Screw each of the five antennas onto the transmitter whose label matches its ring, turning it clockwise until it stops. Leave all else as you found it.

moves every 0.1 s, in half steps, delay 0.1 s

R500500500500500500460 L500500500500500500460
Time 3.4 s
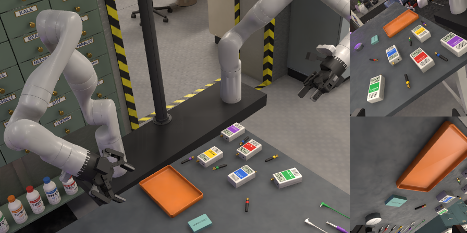C536 R448710452569572509525465590085e412614511 L590705530429557458482543589085e606634626

R504500504500498500460 L496502496502500500460
R511500512500494500460 L492504492506498498460
R531498531498486498500 L477512479516492491500
R555494553494476494500 L462520462529486483500e432470451
R567494567492470494460 L448530452537484478460e404466426
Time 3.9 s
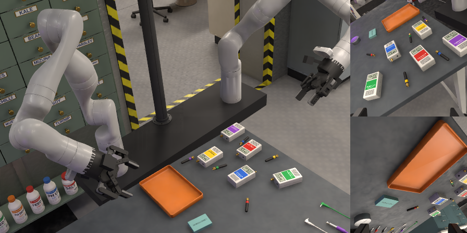C536 R455709458570570515514466593066e413613513 L585708526434566462479532592070e598631620

R569496569494468494460 L448534450537480476460e396472425
R569494569496468492473 L452540452535478476468e398484425
R569496569496468490500 L450542450533478474500e398494425
R569494569494468490500 L450546452531478475500e398504425
R574494575493466488500 L454544458527480477500
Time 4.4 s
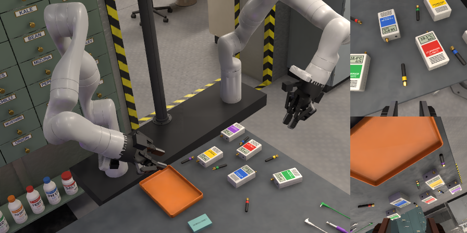C536 R474708478568566532482472594026e417612518 L571719512456587477464506593024e572628598

R580494580493464484500 L462544464523482479500
R584494584495464484500 L477532475513486483500
R582494580495466482500 L487518489506494492500
R567494569495470484500 L500506498
R546496546497480488500
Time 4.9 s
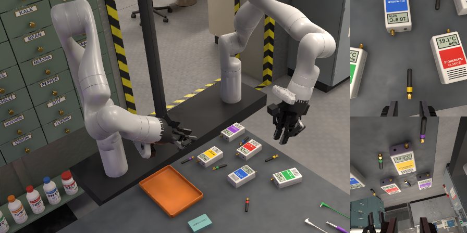C536 R496706499563559550449483584025e421612517 L566726507469594484456500590024e563631590

R525496525498490492500
hold
hold
R500500498
hold
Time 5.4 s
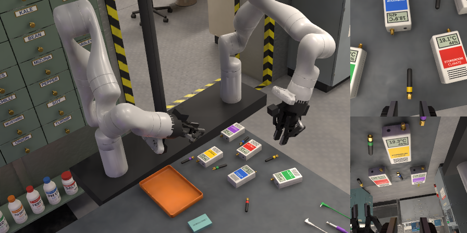C536 R499706503563557553445485582025e422612517 L565726507468594484456500590024e563631590

hold
hold
R500500500496496496500 L502504502
R500500500490490492500 L500512502500502500500
R500502500479480483500e486502491 L496524500
R500502498471472475500e469504483 L490536496
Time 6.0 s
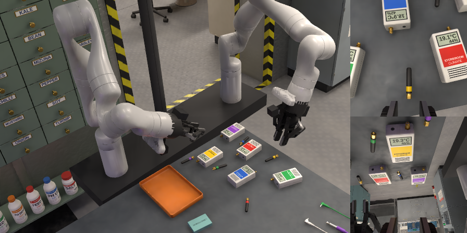C536 R499706503562558553437497578025e421612516 L565729507468594485457500590024e563632590

R500500498467468472500e463504482 L484546493
R498498500465468470500e461506484 L482548491
R498500500467470472500e471504489 L486542493
R500500500471474475500 L490530496
R502500500483484485500 L496516498
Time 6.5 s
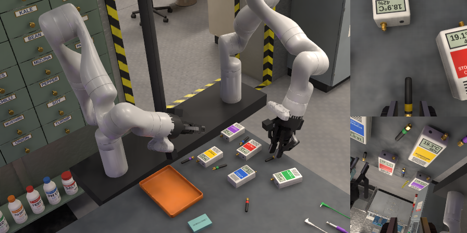C536 R499706503562558553423534554025e413613513 L561740505468594485457500590024e563634586

R500500500494492494500 L496506498
R500500500498498498500
L500500500
hold
L500500500500500500476
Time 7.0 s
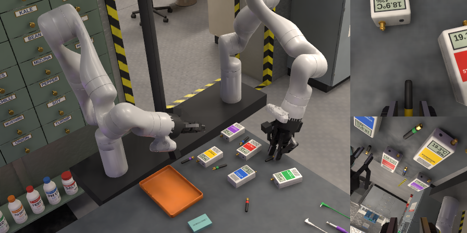C536 R499706503563557553422541548025e413613512 L561741505468594485457500590024e562635585

hold
hold
hold
hold
hold
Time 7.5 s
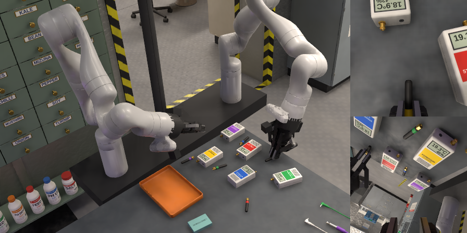C536 R499706503563557553422541548025e413613512 L561741505468594485457500590008e562635585

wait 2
L500488500
L500476500
R500500500496496498500 L498460500
R500500500492492492500 L488454503498498504500
R500500500481484485500 L460454506493494512500
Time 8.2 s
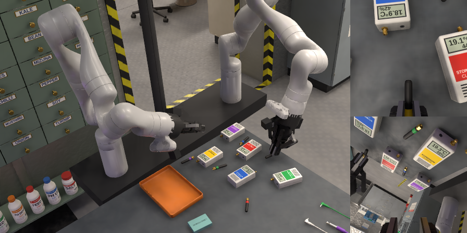C536 R499706503562558553422543545025e412613512 L560735505468593484456500590008e562632588

R498500500473476477500 L438464509487490517500
R500500500477478479500 L440476511487492517500
R500502500483484487500e483506487 L454480508491494514500
R500500500485486489500e477506487 L462484508493494512500
R500500500485486489500e475506487 L460484508491494512500
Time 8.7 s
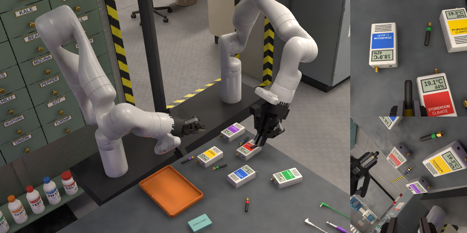C536 R499706503562558553425562521025e409614510 L547727507457586473450502587008e561625598

R500502500485486489500e463514476 L462484506490492510500
R500500500485486487500e444522465 L460484506493492512500
R498500498483486485500e430530455 L450480508491494514500
R500498500481484485500e430538451 L448480508489494517500
R500498500481482483500e436542449 L446478509489492519500
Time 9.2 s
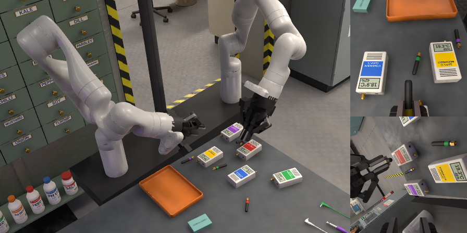C536 R499706503562558553432573500025e393621500 L534722509449578463444503583008e560620606

R500500498479480481500e441546447 L442476509489492519500
R500500500477478479500e439556441 L430472511487492521500e516486535
R500498500473476477500e441566437 L423470514485490525500e532490539
R500498500475478481500e455558448 L437472513487490521500e529494531
R502500500483486487500e474540465 L458480510491494514500e517498517
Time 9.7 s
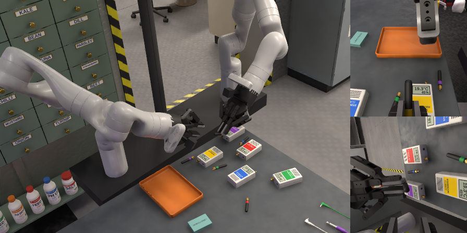C536 R499706503563557553451582470025e378636485 L515715512439562450437501578008e564617615

R502500502492492492500e489520482 L480490505494498508500
R500500500e496506494 L492498500498500504500
hold
hold
R502504502
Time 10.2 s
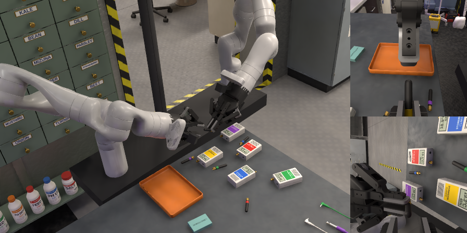C536 R499706503563557553457582463025e376639482 L511713513437557447435500576008e565617616

R506506506e499514486
R515514513502500500500e501526472
R521520517e506528466
R521518519e508528468
R517514515e507526472
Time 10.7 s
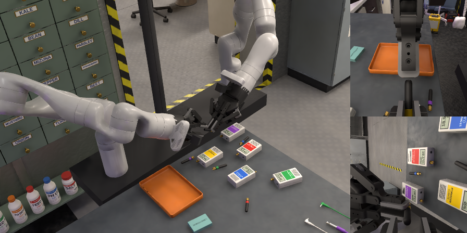C536 R502709505563557553457582464025e377644477 L511713513437557447435500576008e565617616

R510510510e503520480
R504504504e499514488
hold
hold
R500500500500500500475
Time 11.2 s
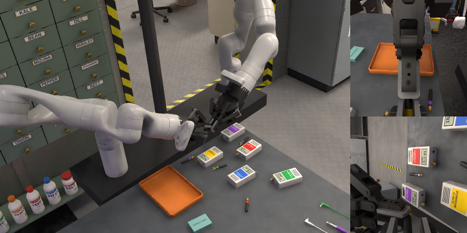C536 R505711507563557553457582463025e378649472 L511713513437557447435500576008e565617616

hold
hold
hold
hold
hold
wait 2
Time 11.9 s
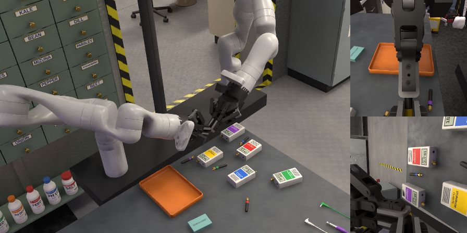C536 R505711507563557553457582463008e378649472 L511713513437557447435500576008e565617616

hold
hold
L500500500500500500516
hold
hold
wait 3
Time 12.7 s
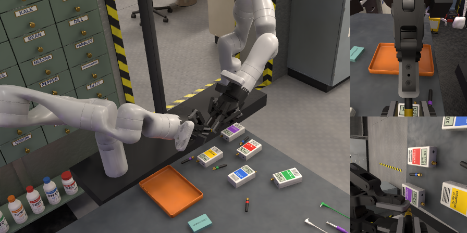C536 R505711507563557553456582463008e378649472 L511713513437557447435500576024e565617616

R498498498 L502500502
R494494494e490508498 L504502504
R477482479498500502500e474516501 L510504510500500500540
R452466460494500506500e454526504 L517510515502500498500
R433456445492500508500e451518514 L517516513506500492500
R429458439491500512500e463494530 L506524504513502483500e459494490
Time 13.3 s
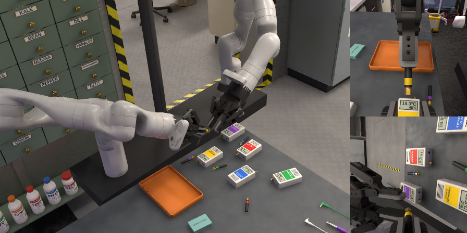C536 R497705501562560551454580461008e369653474 L514714515438558447435500576024e565617617

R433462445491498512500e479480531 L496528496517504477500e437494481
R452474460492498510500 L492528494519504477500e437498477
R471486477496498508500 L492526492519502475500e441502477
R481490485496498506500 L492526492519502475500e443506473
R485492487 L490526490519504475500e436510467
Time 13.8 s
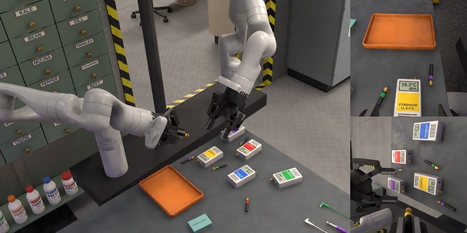C536 R484698490556568547448573456008e366649480 L513722514450577460438500578064e549617611

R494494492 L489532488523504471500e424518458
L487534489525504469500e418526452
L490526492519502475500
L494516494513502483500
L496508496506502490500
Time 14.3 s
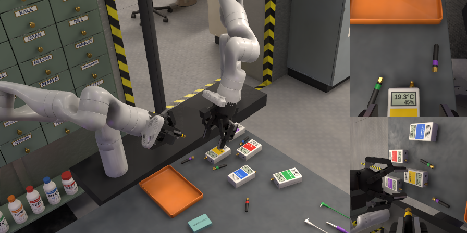C536 R482697488555569547447572455008e366648480 L511729512469592477440500580064e533622600

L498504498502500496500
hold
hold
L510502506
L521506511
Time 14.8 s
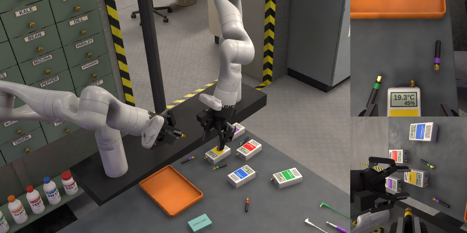C536 R482697488555569547448572455008e365649480 L511730511472594479440500580064e533622600

L529514513500498500500
L525526511
L510538502
L496542494
L490536492
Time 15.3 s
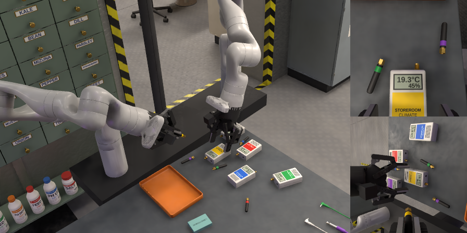C536 R482697488555569547448572455008e365649480 L516737513472594479440500580064e535624598

L494524494
hold
L498502500
hold
hold
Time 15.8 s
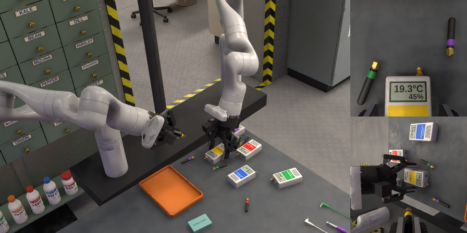C536 R482697488555569547448572455008e365649480 L514741513472594479440500580064e534625596

L500500500500500500470
hold
hold
hold
hold
hold
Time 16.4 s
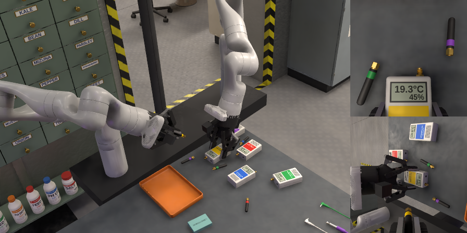C536 R482697488555569547448572455008e365649480 L514741513472594479440500580044e534625596

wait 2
R502502502 L500488500
R506506508 L500476500
R519512517502500498500 L502458498498500500500
R529518525504502496500 L502454502496498504500
R535520528504502494500 L508462506489498515500
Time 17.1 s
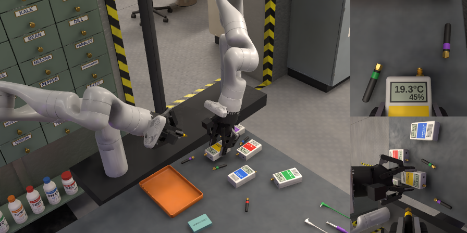C536 R485699491556568548448573456008e367649478 L514735512471593478440500580044e535622600

R535522530504500494500 L515476511483498523500
R531520529504500494500 L517482511479496527500
R525514523504502496500 L514482509479498527500e572486533
R523512517504502496500 L514484509481498525500e577492526
R523514517502500496500 L516486509481498523500e575498524
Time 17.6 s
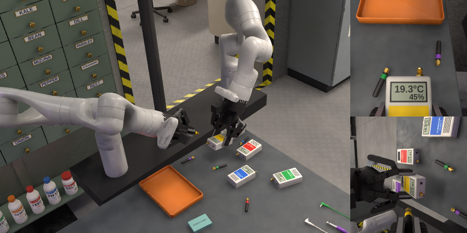C536 R494704498559564550451577459008e370652474 L518728515454581463438501578044e552618609

R521514517502500496500 L512484509481498523500e571502523
R521512519502500496500 L512486509483498523500e573506519
R521512519504500498500 L514486509485498523500e577512514
R523514521504500498500 L512488509487498521500
R525514519502500496500 L510492506489498517500
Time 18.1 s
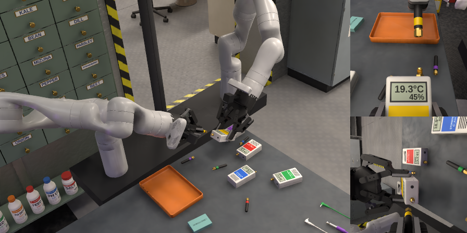C536 R500707504561560552454580461008e374654470 L521724518441563450436500577044e570619614

R517512515502500496500 L504494504492500510500
R506504506 L502498502496500504500
R502500502
hold
hold
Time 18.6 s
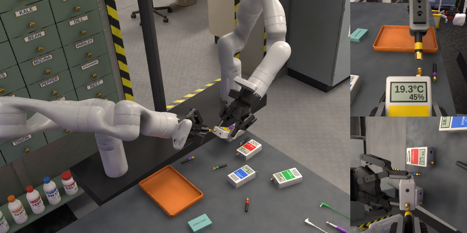C536 R503709506562558552455581462008e376655468 L522723518437557447435500576044e574620615

hold
R502502502
R504504502
R504504504
R504504504
R504504506
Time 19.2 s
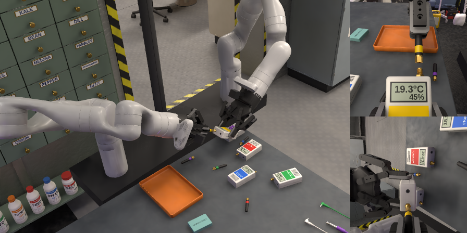C536 R504710507562558552455581462008e376655468 L522723518437557447435500576044e573620614

R504504504
R504504504
R504504502
R502502502
R502502500502502502500
